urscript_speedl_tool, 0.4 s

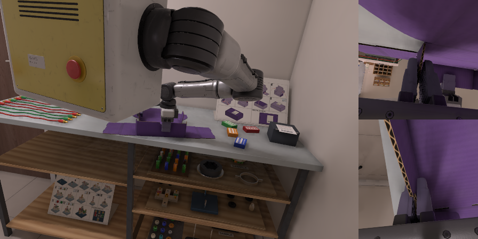R -23 372 879, 0 100 0, -11 0 99, 3. L -173 374 1060, 8 67 -74, 99 0 10, 8. Base. Camera 415, 3 34 94, 99 -10 0

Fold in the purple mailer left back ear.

speedl(in_tool([0.000, 0.000, 0.000, 0.00, 0.00, 0.00]), a=5) # right
rq_move(246) # right
speedl(in_tool([0.001, 0.001, -0.001, 0.01, -0.01, -0.01]), a=5) # left
rq_move(255) # left
set_base([0.000, 0.000, 0.000])
